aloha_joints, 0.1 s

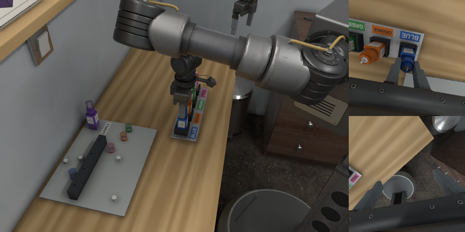R joints 107 33 -112 99 -76 12 155, 541 -265 204, 0 0 -100, 0 -100 0, 110. L joints 103 32 -125 123 -60 -6 -156, 426 240 107, 1 -1 -100, -47 88 -1, 26. Torso joints 767. Base. Camera -69 847 815, 48 -55 -68, -73 -68 3
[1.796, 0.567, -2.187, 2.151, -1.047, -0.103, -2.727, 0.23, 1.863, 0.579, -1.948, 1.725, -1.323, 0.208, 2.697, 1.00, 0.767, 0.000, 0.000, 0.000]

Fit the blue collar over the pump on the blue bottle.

[1.795, 0.567, -2.187, 2.150, -1.047, -0.103, -2.728, 0.37, 1.862, 0.579, -1.948, 1.725, -1.323, 0.208, 2.697, 1.00, 0.768, 0.000, 0.000, 0.000]
